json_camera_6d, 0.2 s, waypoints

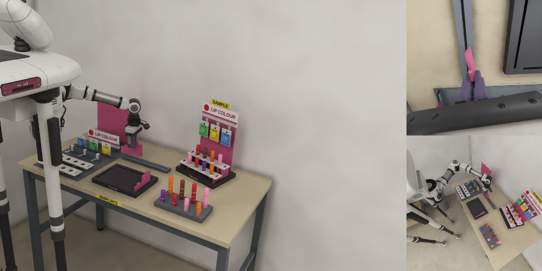R -373 53 1988, -8 92 39, -28 35 -89, 4. Base. Camera 948, 8 -92 -39
{"arm": {"position": [-0.373, 0.053, 1.988], "rotation": [0.957, 0.185, -0.226, -0.279, 0.354, -0.893], "gripper": 0.004}, "base": [0.000, 0.000, 0.000]}

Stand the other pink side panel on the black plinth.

{"arm": {"position": [-0.394, 0.053, 1.951], "rotation": [0.996, 0.071, 0.054, 0.022, 0.392, -0.920], "gripper": 0.000}, "base": [-0.001, 0.000, 0.000]}
